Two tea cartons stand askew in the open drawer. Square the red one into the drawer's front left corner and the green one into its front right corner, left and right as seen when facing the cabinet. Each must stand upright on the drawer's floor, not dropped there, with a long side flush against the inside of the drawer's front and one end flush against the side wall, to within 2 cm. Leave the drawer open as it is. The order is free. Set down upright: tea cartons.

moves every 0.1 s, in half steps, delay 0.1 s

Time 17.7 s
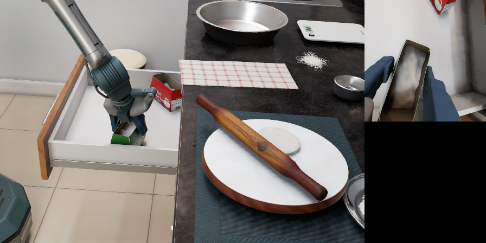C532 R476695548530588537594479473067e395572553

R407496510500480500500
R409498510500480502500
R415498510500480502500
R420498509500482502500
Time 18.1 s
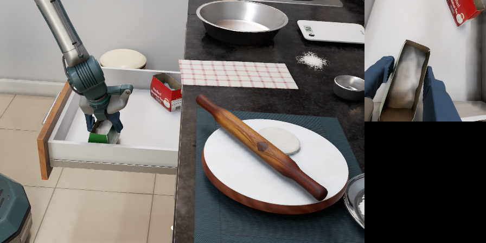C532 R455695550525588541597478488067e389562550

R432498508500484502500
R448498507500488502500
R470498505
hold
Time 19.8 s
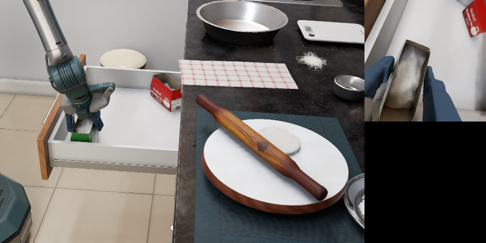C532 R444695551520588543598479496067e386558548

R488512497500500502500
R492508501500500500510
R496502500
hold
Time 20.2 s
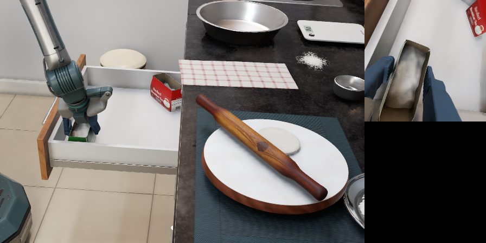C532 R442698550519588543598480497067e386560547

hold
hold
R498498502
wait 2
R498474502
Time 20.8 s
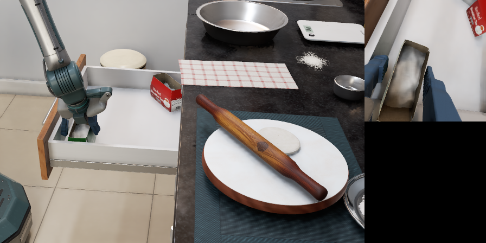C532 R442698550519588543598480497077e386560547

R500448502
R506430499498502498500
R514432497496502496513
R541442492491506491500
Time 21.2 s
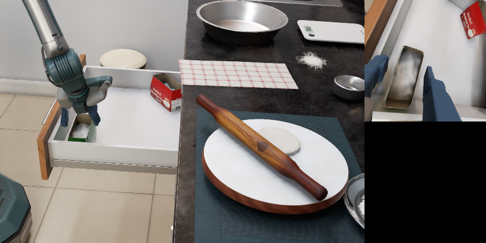C532 R444686550521588542598479496078e383551550

R571456486487512485500
R595470481482516480500
R600484477480518478500
R591504480480516480500
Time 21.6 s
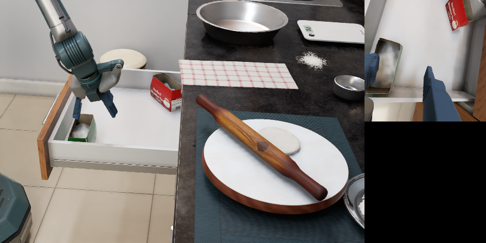C532 R461680546536589529593466490090e384549554

R571528484482514483500
R539552490489508489500
R512566497
R484550499
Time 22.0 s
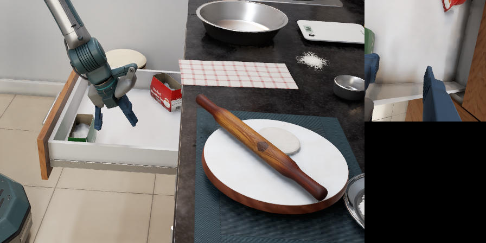C532 R471687544543588520590458487090e388555556

R468522503
R462500501
R464498503
R468500503
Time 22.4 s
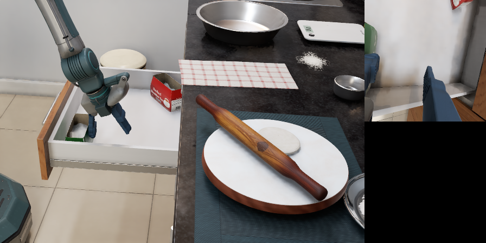C532 R465692543544588519590458487090e388557554

R474500504
hold
R494496503
hold
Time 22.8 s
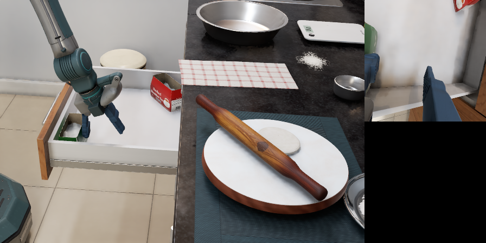C532 R462693544544588520590458487090e387556554

hold
R504474500494500497500
R510448501487500493500
R519426512479498492500
R527424528473494492500
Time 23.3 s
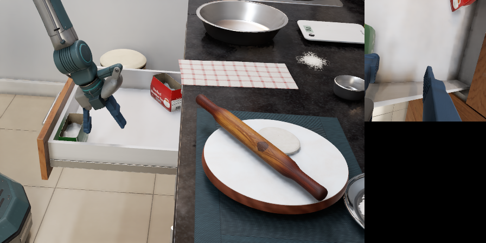C532 R464684544547587513588453491090e385548558

R531450557469490495500
R534482583470486499500
R533504599470484503500
R533506599472484502500
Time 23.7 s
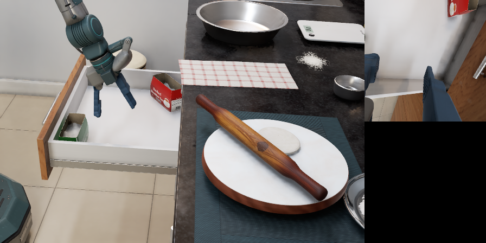C532 R470678556549587500587452506090e386543569

R531504598472484500500
R531504596474484500500
R531504596474484502500
R533504597474486502500
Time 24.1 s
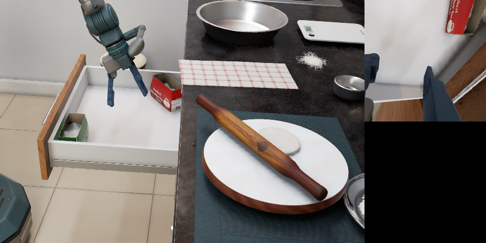C532 R478679579548587487586456528090e391546590

R533502599474486502500
R533500599474486502500
R533500597476488502500
R533500599478490500500
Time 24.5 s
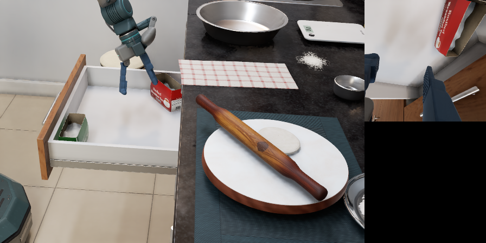C532 R485680600548585476583465543090e394552606

R535500599480492500500
R535498597482492500500
R532502591484494501500
R528506584486496501500
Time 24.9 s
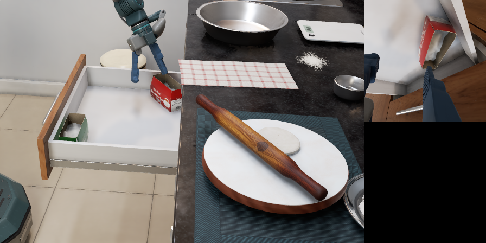C532 R492681618548582468581471551090e395559618

R522508566490498501500
R516504549494498499500
R510500525
R503498510
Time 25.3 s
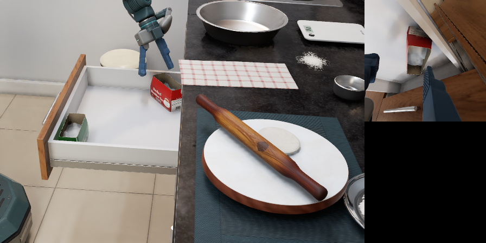C532 R496682631548580463581476554090e396569628

R500496500500498500500
hold
hold
R498498498
hold
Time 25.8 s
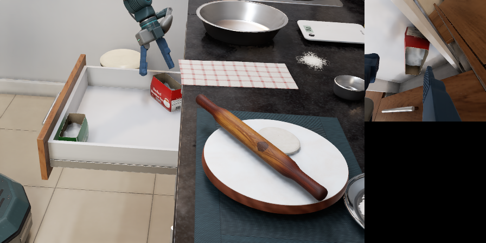C532 R497683631548580464580476554090e396571629

R498498496
R497496494
hold
hold
hold
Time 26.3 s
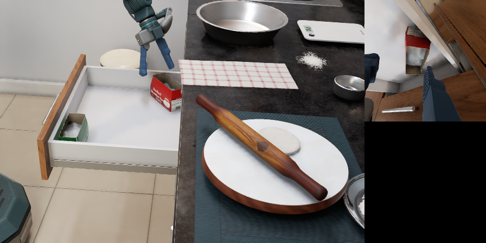C532 R496683631548580464580476554090e396570628

R510512495500504500500
R519526490
R523540484500504500500
R520538482
R517538482
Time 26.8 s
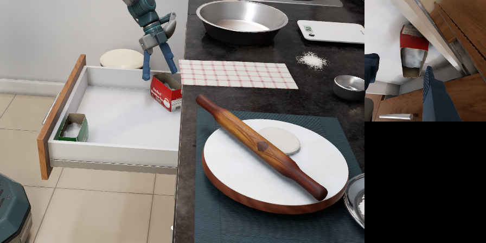C532 R500688629547580462582476553090e399577628

R513532487
R509526489
R505520491500500498500
R501510494
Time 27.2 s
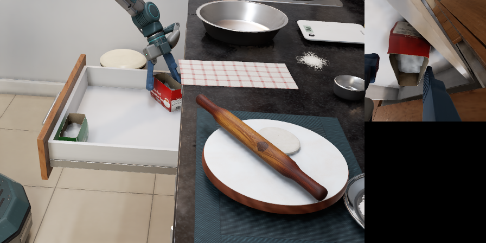C532 R503695627547580462582476552090e401586627

hold
R498496498
hold
R498498498500500500474
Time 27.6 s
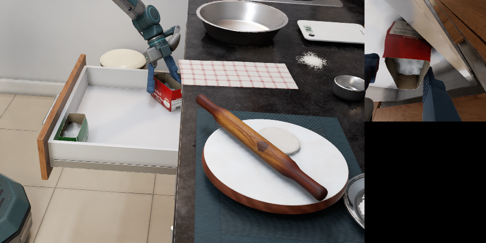C532 R504697626548579462582476552090e401587626

hold
hold
hold
hold
hold
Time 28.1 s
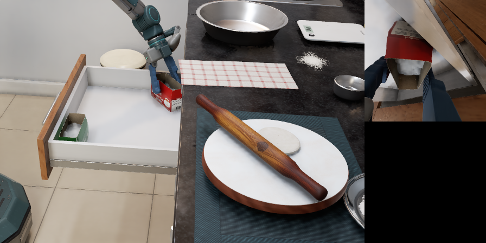C532 R504697626547579462582476552068e401587626

R496494498
R486488497502504500494
R472480497502508500500
R453476496500514500500
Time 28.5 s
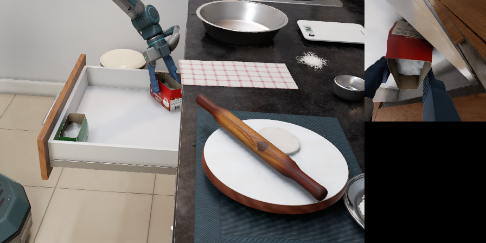C532 R502696626547580462583475550068e401586626

R437480496498518500500
R423488493498522500500
R415494490500526500500
R411498492500528502500
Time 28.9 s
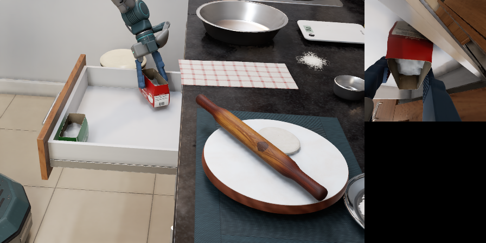C532 R487694625541579455589475537068e397575629

R411496492498528502500
R411498492498526502500
R409498492500526502500
R409498492500528500500
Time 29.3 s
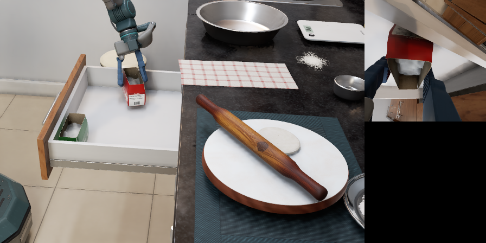C532 R469694624532579448595475520068e394568633

R411498492500528500500
R417498493498526502500
R423498493498522502500
R435498494500520502500
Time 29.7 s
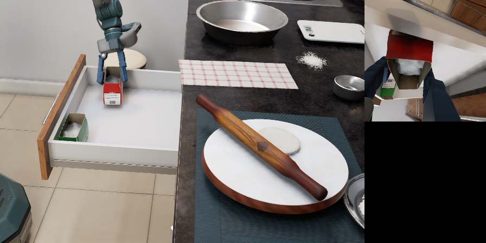C532 R452694622522579443597475503068e390564636

R449496496500516502500
R472496497
R488498497
hold
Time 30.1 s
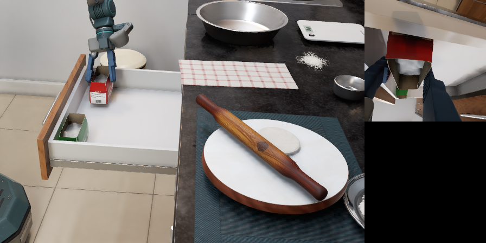C532 R445694622518579442597476497068e389562637

hold
R499502506
R497508510
R497510510500500502500
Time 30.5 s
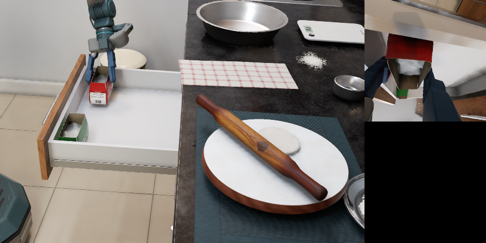C532 R445695623518579442597476497068e389563638

R496510504500500502510
R498504500502500500509
R498500500
hold
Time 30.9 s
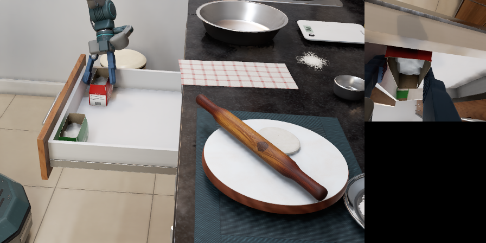C532 R445697624517580442597476496077e390564638

hold
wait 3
R498470498
R500444498
R504428500502500500500
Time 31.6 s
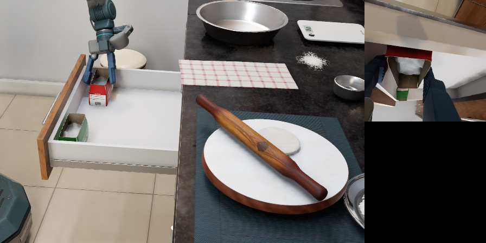C532 R445696624517580442597476496077e389563638

R510434499504498498507
R524450498510496495500
R536470499515494493513
R542480498517492490500
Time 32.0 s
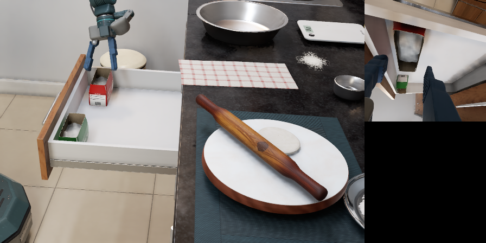C532 R449682624520582447597474497089e385552633

R544482500519490490500
R546486500521490490500
R552492499523490488500
R554496499523488488500
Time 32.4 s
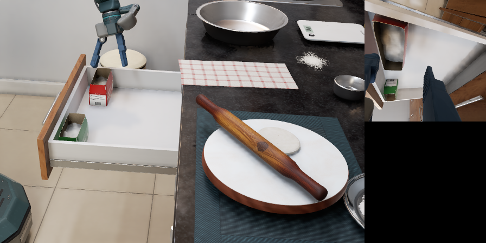C532 R459680624529587460595468499090e386548627

R554498501523486488500
R558512501525484488500
R558532501525484488500
R538556499517490490500
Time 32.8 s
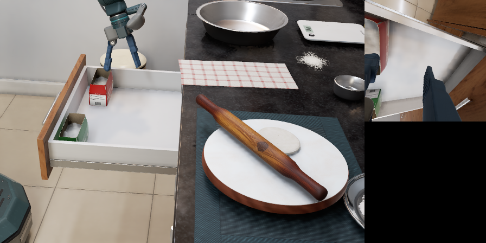C532 R469680625538589475592461502090e388548622

R510564499508496495500
R482548502
R468520501
R462502501
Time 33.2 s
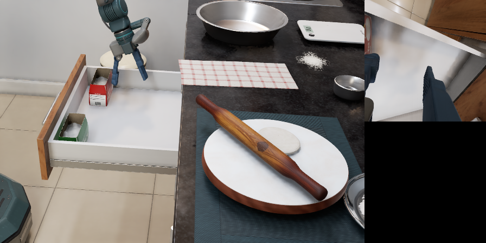C532 R472692625542589484591458503090e393556620

R462498499
R468500499
R474500498
R484498499
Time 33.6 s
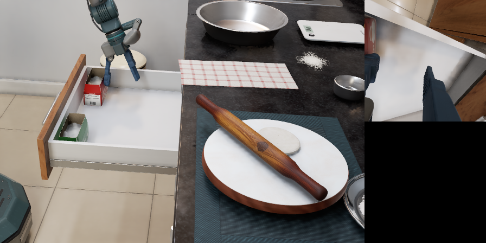C532 R466693625543589484590457503089e391554621

hold
hold
hold
R504474498
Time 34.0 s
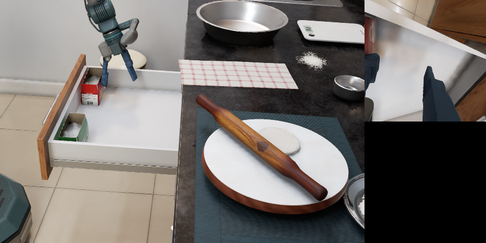C532 R465693625542589484590458503089e391553621

R508446497
R509416489
R502406480
R491402463
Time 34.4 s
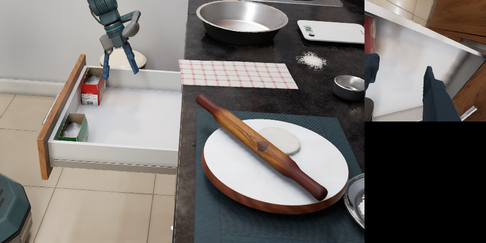C532 R466683625543589484590457503090e388547619

R475408450
R469416443
R469426447
R474442456
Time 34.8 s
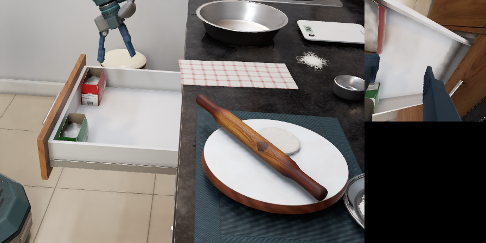C532 R463664616543589484590457503090e378532612

R479456468
R488476481
R493490493
R498498498
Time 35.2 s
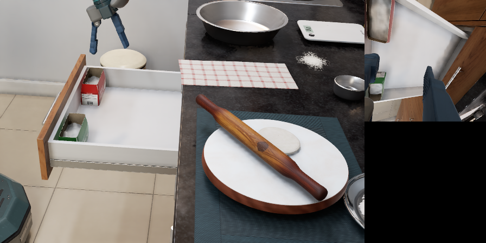C532 R459655609542589484590457503090e371525607

hold
hold
hold
hold
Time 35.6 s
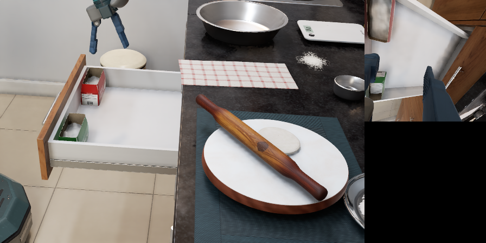C532 R459655609542589484591458503090e371525607

hold
hold
hold
hold
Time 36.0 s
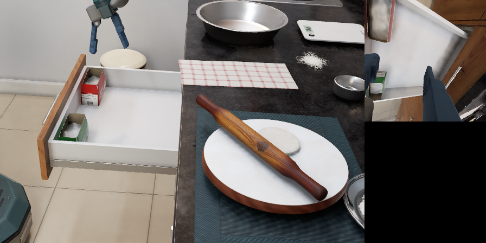C532 R459655609542589484591458503090e371525607

done
